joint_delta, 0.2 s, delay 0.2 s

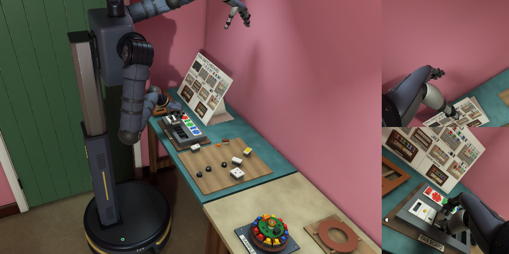R joints -15 13 -51 118 -37 -73 53, 307 -21 885, 8 0 -100, 100 2 8, 15, tips 15 32 124, 23 62 125, 6 62 125, -10 40 66, -22 39 60. L joints 103 1 -69 68 60 -98 61, 607 -65 1372, 0 0 -100, -100 0 0, 96, tips 15 12 123, 21 -106 124, 4 -106 125, -13 -107 122, -28 -104 102. Torso joints 860. Base. Camera -242 -1384 1853, 35 74 -57, 91 -41 3

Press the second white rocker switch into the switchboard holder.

R500500501495499504503501t500499500i500500500m500500500r500500500l501500500 B500500500
